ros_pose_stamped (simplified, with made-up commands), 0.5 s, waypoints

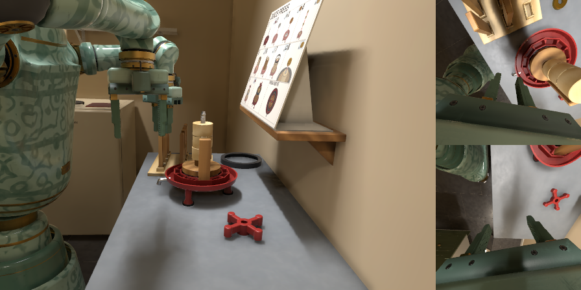R 394 -227 230, 4 -12 -99, 95 30 0, 76. L 418 48 182, 0 -1 -100, 78 -62 1, 32. Base. Camera 485 -851 362, 10 96 -24, 99 -10 4
right_pose: {position: {x: 0.3940, y: -0.2268, z: 0.2300}, orientation: {x: 0.591, y: 0.804, z: -0.037, w: 0.049}}
right_gripper: {position: 0.0760}
left_pose: {position: {x: 0.4177, y: 0.0485, z: 0.1819}, orientation: {x: 0.901, y: 0.435, z: -0.001, w: 0.005}}
left_gripper: {position: 0.0319}
base: {forward: 0.0000, left: 0.0000, turn_left: 0.000}

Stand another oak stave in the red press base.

right_pose: {position: {x: 0.3940, y: -0.2268, z: 0.2301}, orientation: {x: 0.591, y: 0.804, z: -0.037, w: 0.049}}
left_pose: {position: {x: 0.4725, y: 0.1695, z: 0.1660}, orientation: {x: 0.729, y: 0.685, z: -0.001, w: 0.002}}
base: {forward: 0.0001, left: 0.0001, turn_left: 0.000}
